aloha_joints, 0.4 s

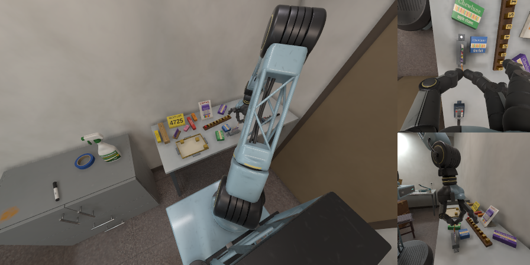R joints 46 34 2 110 4 33 -45, 528 -434 144, 8 1 -100, 100 -4 8, 0, tips 0 -13 175, 30 94 176, 0 8 177, -30 99 175. Torso joints 541. Camera 8 169 888, 57 -29 -77, -45 -89 0
[0.805, 0.602, 0.039, 1.915, 0.070, 0.572, -0.792, 0.00, 0.000, -0.013, 0.175, 0.030, 0.094, 0.176, 0.000, 0.008, 0.177, -0.030, 0.099, 0.175, 0.541]

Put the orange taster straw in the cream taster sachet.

[0.805, 0.639, 0.040, 1.914, 0.070, 0.537, -0.794, 0.00, 0.000, -0.006, 0.172, 0.030, 0.094, 0.176, 0.000, -0.003, 0.173, -0.030, 0.099, 0.175, 0.541]
